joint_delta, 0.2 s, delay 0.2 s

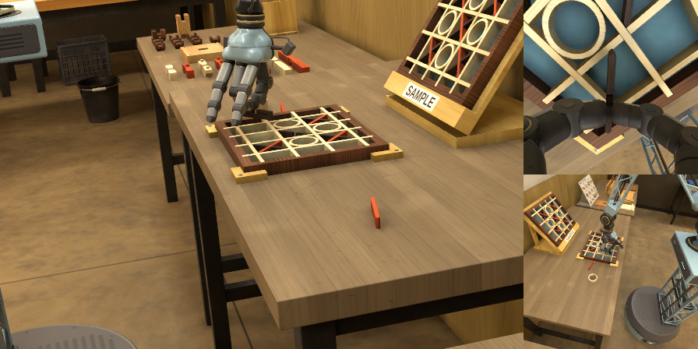R joints 5 42 -8 119 8 25 118, 577 -116 66, -10 -1 -99, -73 -68 8, 0, tips 0 -14 158, 30 108 170, 0 9 160, -30 108 170. Torso joints 623. Camera 141 -1736 508, 25 91 -34, 95 -30 -9

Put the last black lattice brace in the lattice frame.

R514513499501509491499501t500502498i500500500m500497498r500500500
